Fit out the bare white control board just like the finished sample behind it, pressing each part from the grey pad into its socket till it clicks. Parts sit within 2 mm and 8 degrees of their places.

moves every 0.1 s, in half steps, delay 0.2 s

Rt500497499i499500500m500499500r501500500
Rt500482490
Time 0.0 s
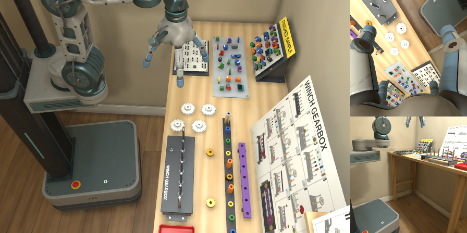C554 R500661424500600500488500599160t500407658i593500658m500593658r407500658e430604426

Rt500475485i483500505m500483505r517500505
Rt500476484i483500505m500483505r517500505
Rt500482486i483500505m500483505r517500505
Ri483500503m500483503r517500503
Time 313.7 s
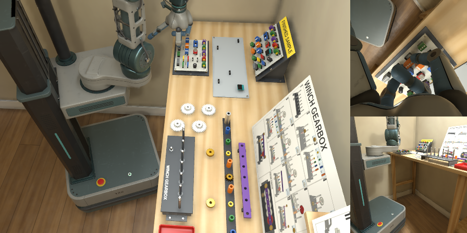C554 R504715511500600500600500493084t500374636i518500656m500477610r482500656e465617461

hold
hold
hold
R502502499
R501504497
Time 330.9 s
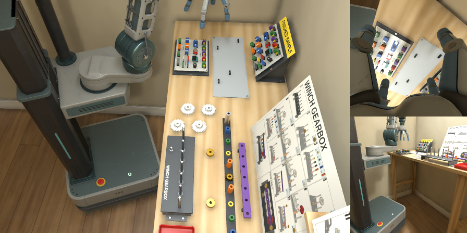C554 R534688526500600500595500468160t500406657i589500659m500586660r411500659e479620479

hold
hold
hold
hold
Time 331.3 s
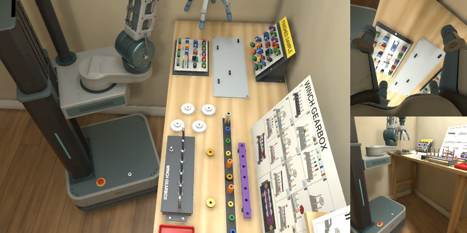C554 R534688526500600500595500468160t500407657i594500657m500593658r406500658e479620479

hold
hold
hold
hold
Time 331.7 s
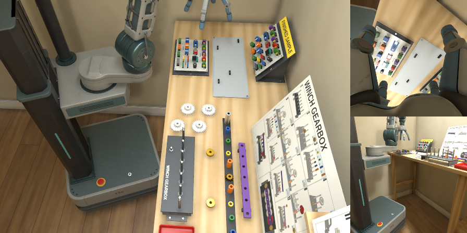C554 R534688526500600500595500468160t500407657i594500657m500593658r406500658e479620479

hold
hold
hold
hold
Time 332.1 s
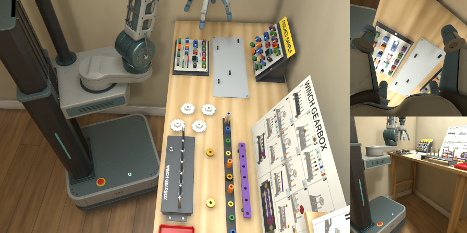C554 R534688526500600500595500468160t500407657i594500657m500593658r406500658e479620479

done
